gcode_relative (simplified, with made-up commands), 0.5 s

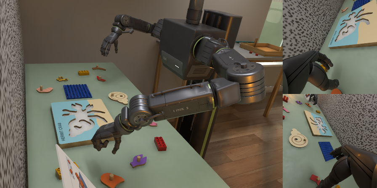R 300 -367 182, 0 0 -100, 83 56 0, 81, tips 13 -10 103, 18 89 104, 3 90 105, -11 90 102, -24 88 86. L 519 327 77, 0 0 -100, -76 65 0, 35, tips 13 -16 104, 20 -63 105, 5 -63 105, -8 -34 55, -18 -32 50. Base. Camera 720 911 573, -41 -81 -42, -91 40 12

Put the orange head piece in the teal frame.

T1 G91 G1 X-0.2 Y-0.1 Z0.0
T2 G91 G1 X-1.2 Y54.0 Z-5.3 A0.0 B0.1 C-1.6 S34.8
M100 (base) 0.3 0.0 0.0
